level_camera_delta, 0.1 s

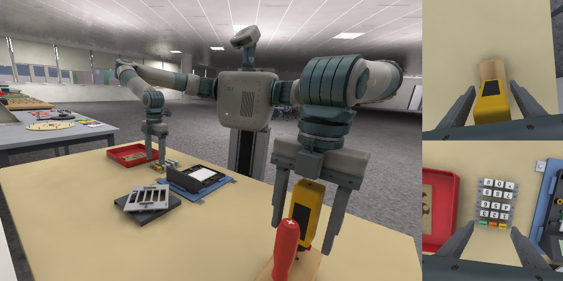R -228 326 804, 0 100 0, 77 0 -64, 81. L 174 245 295, 0 100 0, 74 0 -68, 77. Base. Camera 376, 1 27 96, 100 -5 0

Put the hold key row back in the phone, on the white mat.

R499509500500500500500 L500500500 B500500500
